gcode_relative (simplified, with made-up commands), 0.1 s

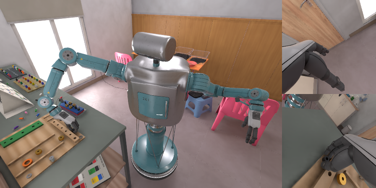R 413 -433 24, 0 0 -100, 3 100 0, 21, tips 15 29 124, 24 65 125, 6 65 125. L 145 540 49, 0 0 -100, -100 0 0, 96, tips 15 12 123, 21 -106 124, 4 -106 125. Base. Camera 832 165 676, -78 -28 -56, -33 94 -1

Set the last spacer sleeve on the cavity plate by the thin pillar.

T1 G91 G1 X0.0 Y0.0 Z0.0 A0.0 B0.0 C0.0 S13.1
T1 M100 (index) 0.0 -1.1 0.0
T1 M100 (middle) 0.0 -1.0 0.0
